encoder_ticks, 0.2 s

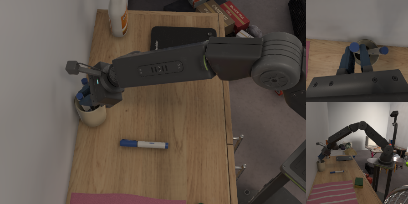R joints -32 45 76 35 21 -58, 543 333 150, 44 51 -74, 84 -52 13, 15. Camera 97 518 931, 36 -34 -87, -68 -74 0
1688,2565,2918,2450,2286,1384,15

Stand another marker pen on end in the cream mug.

1690,2584,2916,2480,2273,1352,0
